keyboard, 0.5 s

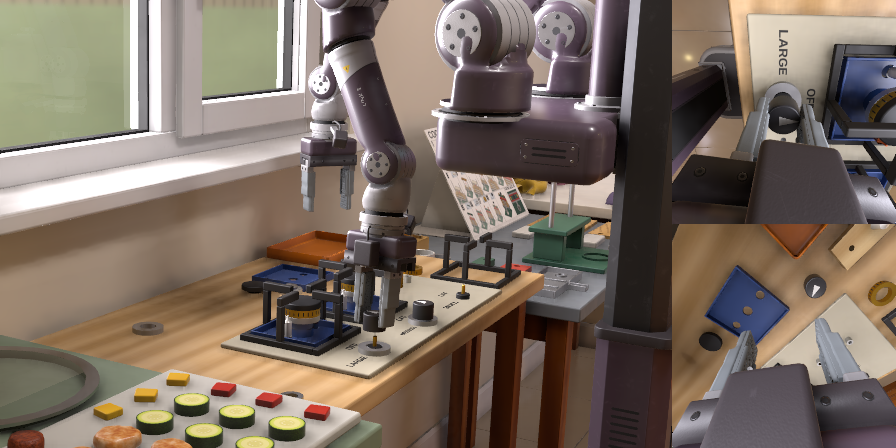R -4 372 1964, 0 100 -1, 91 0 41, 65. L 71 451 1505, -5 99 -9, -79 1 61, 32. Base. Camera 514, 1 21 98, 100 -3 0

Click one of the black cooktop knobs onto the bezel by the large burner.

L> d1 f1 x10
